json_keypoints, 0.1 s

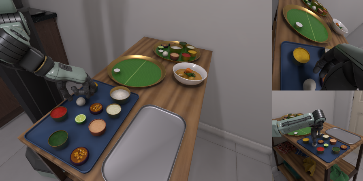R 441 21 58, 0 0 -100, 41 91 0, 45, tips 19 24 149, 30 88 150, 8 89 150, -13 48 79. Base. Camera 874 -172 456, -46 60 -65, 77 63 4
{"arm": {"points": [440.7, 20.6, 178.2, 427.0, -9.0, 58.2, 454.1, 50.4, 58.2], "thumb": [19.4, 24.0, 149.0], "index": [30.4, 88.0, 149.7], "middle": [7.8, 88.8, 150.1], "ring": [-13.3, 48.4, 79.4]}, "base": [0.0, 0.0, 0.000]}

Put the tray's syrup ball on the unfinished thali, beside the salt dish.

{"arm": {"points": [439.9, 21.3, 158.2, 426.4, -8.4, 38.1, 453.7, 51.5, 38.2], "thumb": [19.5, 23.6, 149.0], "index": [30.4, 88.2, 149.7], "middle": [7.7, 89.0, 150.1], "ring": [-13.3, 48.4, 79.0]}}
